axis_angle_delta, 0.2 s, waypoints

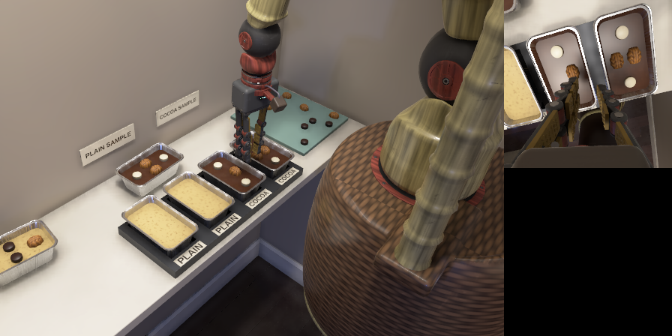R 430 -46 115, 0 0 -100, -22 -97 0, 26. Base. Camera -101 669 796, 45 -62 -64, -77 -63 7

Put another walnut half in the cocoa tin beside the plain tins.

position: 3.3 -5.6 -0.5; rotation: 0.00 0.00 -1.00 4.1; gripper: 4.0
base: 0.0 0.0 0.0
